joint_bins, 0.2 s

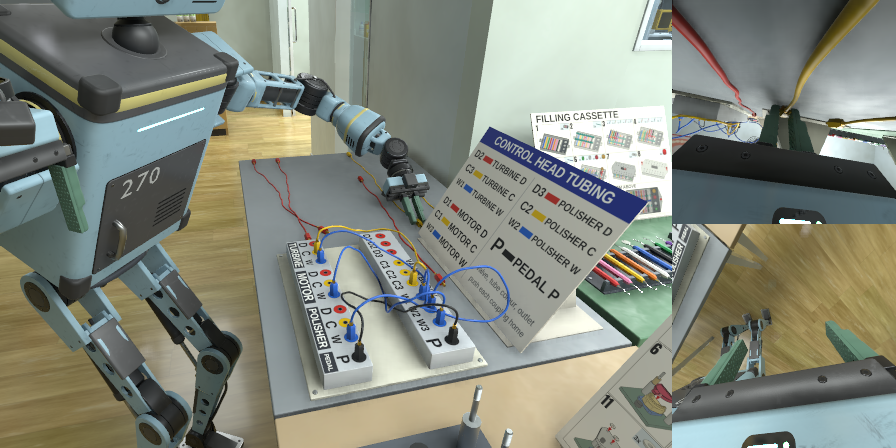R joints 161 85 -97 130 -61 115 -128, 299 -382 311, 0 0 -100, 0 -100 0, 110. L joints 80 75 -80 85 147 -35 94, 541 405 15, 51 -64 -58, 78 62 0, 14. Torso joints 406. Base. Camera 707 -600 525, -32 82 -47, 93 37 1

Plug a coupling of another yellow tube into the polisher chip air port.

128 128 128 128 128 128 128 255 136 133 126 137 118 126 143 1 128 128 128 128
